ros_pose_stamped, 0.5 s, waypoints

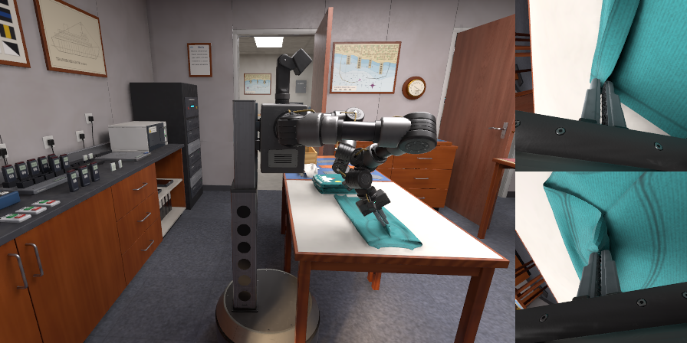R 442 -248 45, 56 -2 -83, -83 3 -56, 4. L 505 105 31, 67 -3 -74, -74 3 -67, 4. Base. Camera -44 -1188 509, -1 96 -27, 100 1 0
right_pose: {position: {x: 0.4423, y: -0.2478, z: 0.0446}, orientation: {x: -0.663, y: 0.689, z: -0.211, w: 0.202}}
right_gripper: {position: 0.0035}
left_pose: {position: {x: 0.5053, y: 0.1045, z: 0.0310}, orientation: {x: -0.644, y: 0.674, z: -0.261, w: 0.250}}
left_gripper: {position: 0.0044}
base: {forward: 0.0000, left: 0.0000, turn_left: 0.000}

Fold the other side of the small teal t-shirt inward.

right_pose: {position: {x: 0.4406, y: -0.2488, z: 0.0302}, orientation: {x: -0.663, y: 0.689, z: -0.213, w: 0.203}}
right_gripper: {position: 0.0052}
left_pose: {position: {x: 0.5044, y: 0.1039, z: 0.0262}, orientation: {x: -0.644, y: 0.673, z: -0.262, w: 0.252}}
left_gripper: {position: 0.0061}
base: {forward: 0.0002, left: 0.0000, turn_left: 0.000}
